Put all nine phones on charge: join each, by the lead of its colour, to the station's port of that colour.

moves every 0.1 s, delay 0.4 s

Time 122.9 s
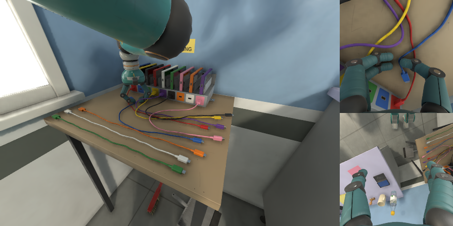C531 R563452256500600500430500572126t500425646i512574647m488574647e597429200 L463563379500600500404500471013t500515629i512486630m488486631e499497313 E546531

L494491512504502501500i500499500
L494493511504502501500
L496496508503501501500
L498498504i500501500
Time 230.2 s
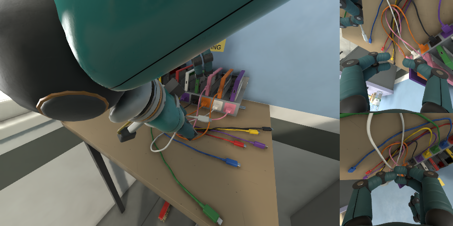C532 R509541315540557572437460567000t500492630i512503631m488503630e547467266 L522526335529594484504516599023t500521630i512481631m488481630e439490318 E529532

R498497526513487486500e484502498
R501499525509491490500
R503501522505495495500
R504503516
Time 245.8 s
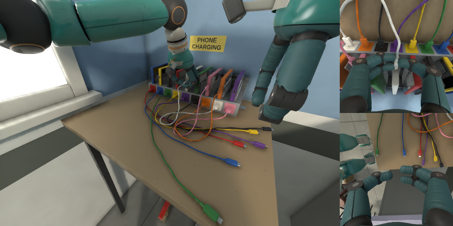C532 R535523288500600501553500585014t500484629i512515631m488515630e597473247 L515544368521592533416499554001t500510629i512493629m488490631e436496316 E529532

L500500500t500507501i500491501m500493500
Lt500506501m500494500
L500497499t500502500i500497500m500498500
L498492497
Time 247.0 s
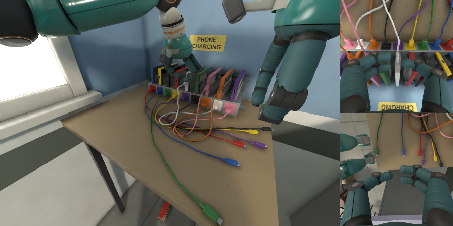C532 R535523288500600500553500585014t500484629i512515631m488515630e597473247 L512533359524592530422501562021t500520629i512481630m488481630e429493316 E529532

R463536495499508499500 L510495480495524501500
R461539495500509500500 L510494481495525501500
R465539494500508501500 L510495480495525501500
R472535495500506500500 L509495481496523500500
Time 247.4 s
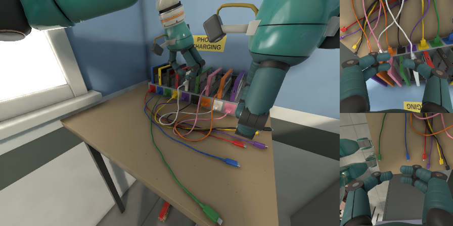C532 R528530287500600500558500581014t500484629i512515631m488515630e593476249 L515530350531594515445505583022t500520629i512481630m488481630e428491317 E529532

R482529496501504500500 L508496483496521500500
R492521496501503500500e495510500 L507497486497517500500
R499514497 L506497490498512501500
R502508499 L504499494498507501500
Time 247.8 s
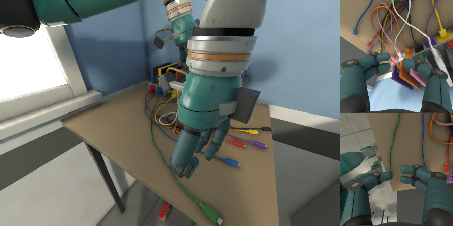C532 R512547284500600499567500574014t500484629i512515631m488515630e581487254 L519527341532595496479511597022t500520629i512481630m488481630e432490318 E529532

L501499498499503500500
R500501500
hold
L500500500500500500500
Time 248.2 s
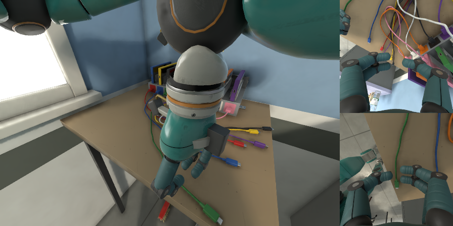C532 R509555283501600500570500571014t500484629i512515631m488515630e577492255 L522526335529594485502515599022t500520629i512481630m488481630e437489318 E529532

R501501500
R501504499500501501500
R501507498500502501500
R501512496500503500500
R501515496500503500500
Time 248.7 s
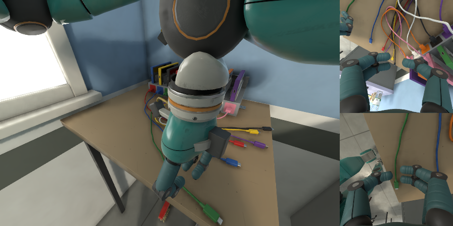C532 R509556283501600500570500571014t500484629i512515631m488515630e577493254 L522526335529594484503516599022t500520629i512481630m488481630e438489318 E529532

R501513497
R501509499500501500500
R500506499
R500504499
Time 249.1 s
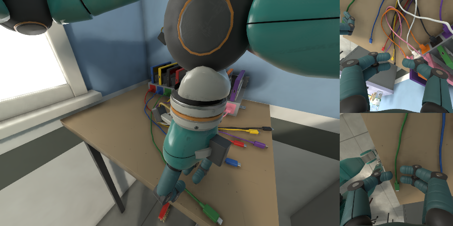C532 R510559282500600500572500569014t500484629i512515631m488515630e578495253 L522526335529594484503516599022t500520629i512481630m488481630e438489318 E529532

R500502500
hold
hold
Rt500505500i500495500m500496500
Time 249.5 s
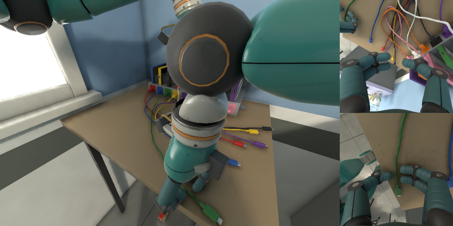C532 R510563281500600500573500568014t500484629i512515631m488515630e578497252 L522526335529594484503516599022t500520629i512481630m488481630e438489318 E529532

hold
Rm500496500
Rt500503500i500495500m500496500
Rt500503501m500496501
Ri500496501m500496501
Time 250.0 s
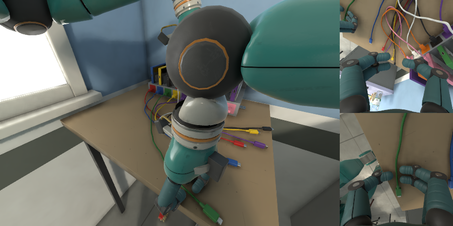C532 R510563281500600500573500568010t500486629i512513630m488513630e578498252 L522526335529594484503516599022t500520629i512481630m488481630e438489318 E529532

Rt500503501i500496501m500496501
Rt500504500i500495500m500495500
Rt500504500i500495500m500495500
Rt500500499i500494499m500494499
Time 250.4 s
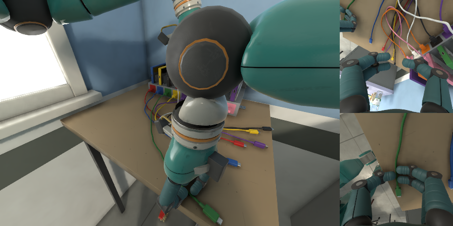C532 R510563281500600500573500568000t500491629i512507630m488508630e578498252 L522526335529594484503516599022t500520629i512481630m488481630e438489318 E529532

Rt500501499i500498499m500499499
Rt500504498i500497498m500498498
Rt500506496i500496497m500497497
Rt500507496i500495497m500495497
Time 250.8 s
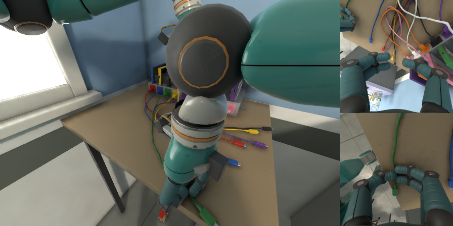C532 R510563281500600500573500568000t500492630i512505632m488505631e578498252 L522526335529594484503516599022t500520629i512481630m488481630e438489318 E529532

hold
Rm500496498
hold
hold
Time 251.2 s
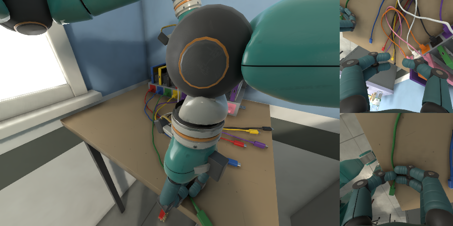C532 R510563281500600500573500568000t500492630i512504631m488504630e578498252 L522526335529594484503516599022t500520629i512481630m488481630e438489318 E529532

hold
hold
R501499500t500509495i500493496m500494497
R501496500t500510494i500492496m500493496
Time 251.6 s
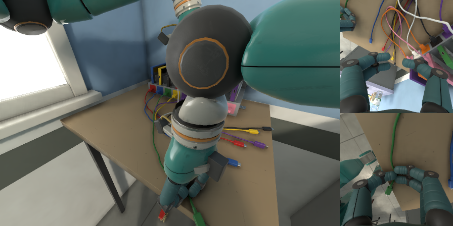C532 R510563281500600500573500568000t500492630i512504631m488504630e578498252 L522526335529594484503516599022t500520629i512481630m488481630e438489318 E529532

R500492500i500492495
R500487501m500492495
R499477504501497497500
R498470508503493493500
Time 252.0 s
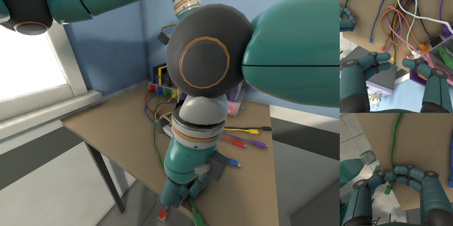C532 R510563281500600500573500568000t500492630i512504631m488504630e578498252 L522526335529594484503516599022t500520629i512481630m488481630e438489318 E529532

R497475513505487488500
R496485516506484484500e472472518
R496491518507483482500
R496492519508482482500
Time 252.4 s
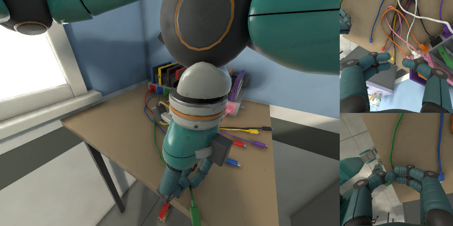C532 R510555283503600502571497570000t500493630i512504631m488504630e578494254 L522526335529594484503516599022t500520629i512481630m488481630e438489318 E529532

R496494518507482482500
R497494519507482482500
R497495519508482482500
R497495519508482483500
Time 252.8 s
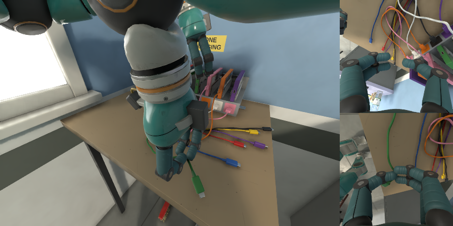C532 R509548290525596515549475584000t500493630i512503630m488504630e567483261 L522526335529594484503516599022t500520629i512481630m488481630e438489318 E529532

R497494518507482483500
R497494518507483482500
R497495518508482482500
R497495518508482483500
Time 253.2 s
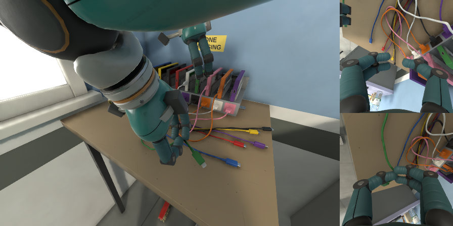C532 R508546299543583535514456589000t500493630i512503630m488504630e554476265 L522526335529594484503516599022t500520629i512481630m488481630e438489318 E529532

R498495518507482483500e482489500
R498495518507482483500e482489500
R498495518507482483500
R498495518507483483500
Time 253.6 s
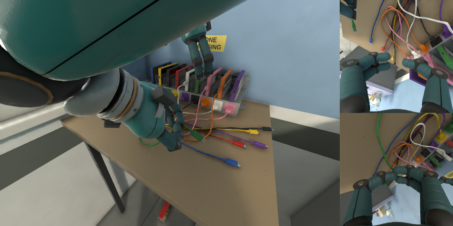C532 R507542309551563559473447580000t500493630i512503630m488504630e542470265 L522526335529594484503516599022t500520629i512481630m488481630e438489318 E529532

R499494519508482482500
R499495520507482483500
R500496523507483483500
R501497525507485485500e502505500
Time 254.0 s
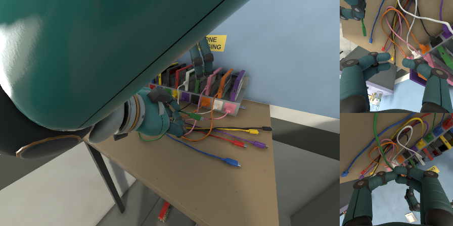C532 R506540317548545576443450565000t500493630i512503630m488504630e536467265 L522526335529594484503516599022t500520629i512481630m488481630e438489318 E529532

R503499524504489489500e512511501
R506501522502494494500e515512501
R505502516501497498500e509509501
R503503510
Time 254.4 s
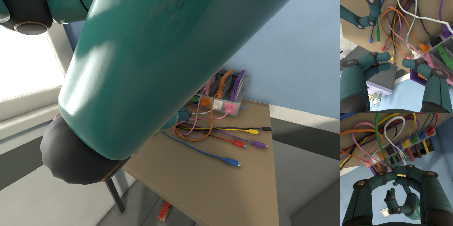C532 R505537327534524591417463541000t500493630i512503630m488504630e531465265 L522526335529594484503516599022t500520629i512481630m488481630e438489318 E529532

R501501505
hold
hold
hold
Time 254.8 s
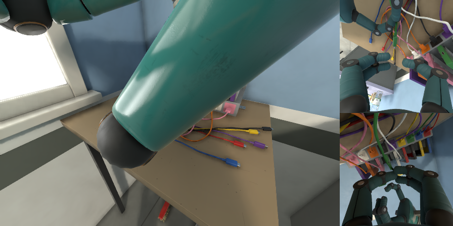C532 R507537335528518594411468533000t500493630i512503630m488504630e536470265 L522526335529594484503516599022t500520629i512481630m488481630e438489318 E529532

hold
L498503500498501500500
L495506501495501501500
L490510502491501502500
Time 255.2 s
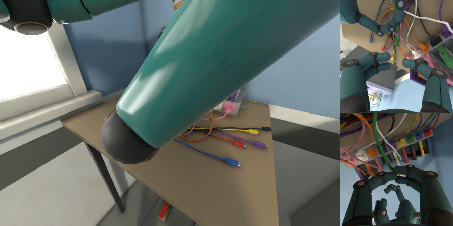C532 R507537336528518594411468533000t500493630i512503630m488504630e536470265 L522526335529594484503516599022t500520629i512481630m488481630e438489318 E529532

L486514502488502502500
L485518501487502502500
L488518499489501503500
L494515498493501502500
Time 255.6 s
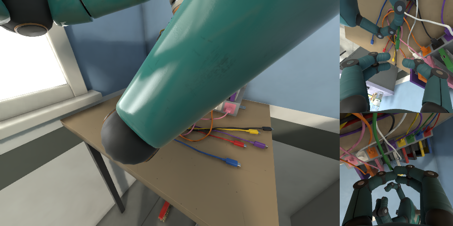C532 R507537336528518594411468533000t500493630i512503630m488504630e536470265 L520528335527593476504523597022t500520629i512481630m488481630e438490318 E529532

L499512497
L501508497
L501504498
L501502499
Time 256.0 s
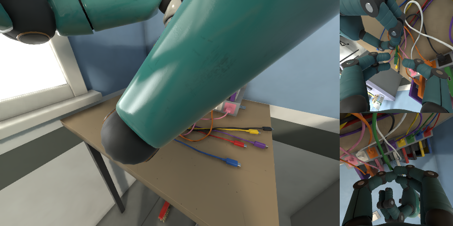C532 R507537336528519594411468533000t500493630i512503630m488504630e536470265 L515535334524589461506539592022t500520629i512481630m488481630e439493317 E529532

hold
hold
hold
L499498500500500502500t500497500m500501500
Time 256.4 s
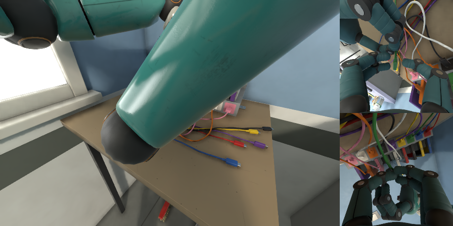C532 R507537336528518594411468533000t500493630i512503630m488504630e536470265 L515538334524589461506539592022t500520629i512481630m488481630e439494317 E529532

L499497501500501503500t500495498i500503499m500503499
Lt500494500i500505500m500505500
hold
Li500504501m500504501
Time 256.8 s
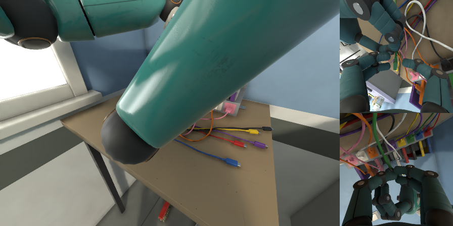C532 R507537336528519594411468533000t500493630i512503630m488504630e536470265 L515537333523589461505539592022t500520629i512481630m488481630e439494317 E529532

Lt500498500i500504500m500505500
Lt500498500i500505500m500505500
Lt500497500i500505500m500505500
Lt500497500i500505500m500505500
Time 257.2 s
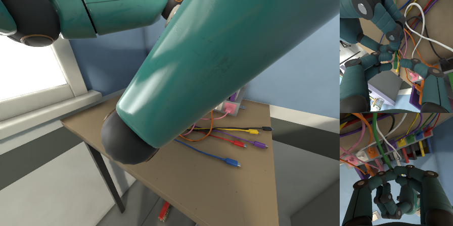C532 R507537336528519594411468533000t500493630i512503630m488504630e536470265 L515537334521589460505539592011t500514629i512485630m488486631e440493317 E529532

Lt500501500i500505500m500501500
Lt500500499i500501499m500501499
Lt500493496i500505497m500506496
Lt500487492i500509494m500511494
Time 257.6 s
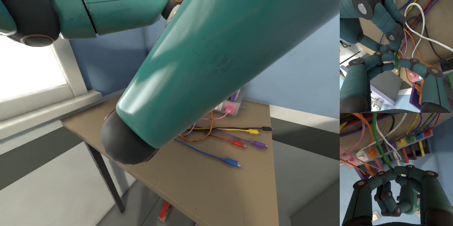C532 R507537336528519594411468533000t500493630i512503630m488504630e536470265 L515537334521589460506539592005t500512630i512490631m488490631e440493317 E529532

Lt500484490i500512493m500513493
Li500512493m500513493
hold
Lt500485489i500512493m500514492
